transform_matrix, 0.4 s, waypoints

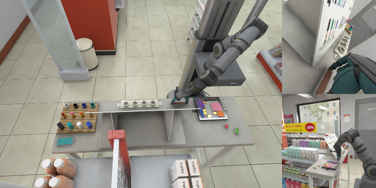R 389 -320 872, 0 0 -100, 2 -100 0, 47, tips 12 -2 105, 13 79 105, 6 37 62. Base. Camera 879 -552 1631, -59 2 -81, 3 100 1
matrix: 1.000 0.018 -0.002 0.389 0.018 -1.000 -0.002 -0.320 -0.002 0.002 -1.000 0.872; gripper: 0.047; thumb: 0.012 -0.002 0.105; index: 0.013 0.079 0.105; middle: 0.006 0.037 0.062
base: 0.000 0.000 0.000

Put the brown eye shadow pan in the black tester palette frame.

matrix: 1.000 0.014 -0.002 0.389 0.014 -1.000 -0.002 -0.315 -0.002 0.002 -1.000 0.892; gripper: 0.032; thumb: 0.012 0.002 0.106; index: 0.013 0.074 0.106; middle: 0.006 0.037 0.058
